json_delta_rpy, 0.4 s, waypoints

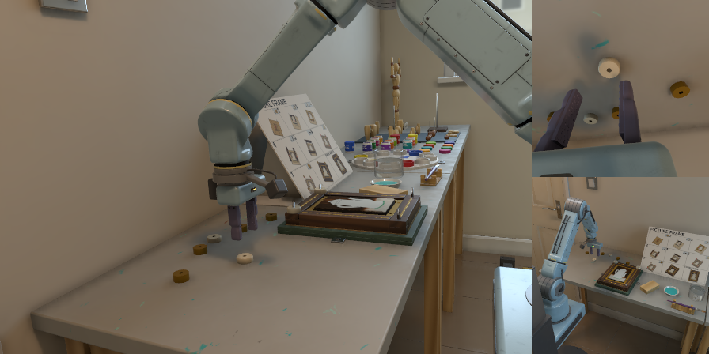R 579 65 60, 0 1 -100, 1 100 1, 46. Base. Camera 203 691 304, 44 -87 -20, -90 -43 -7

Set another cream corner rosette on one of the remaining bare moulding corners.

{"arm": {"position": {"x": 0.7, "y": -0.8, "z": -45.1}, "rotation": {"roll": -0.3, "pitch": 0.4, "yaw": 0.0}, "grip": 0.52}, "base": {"forward": 0.0, "left": -0.2, "turn_left": 0.0}}
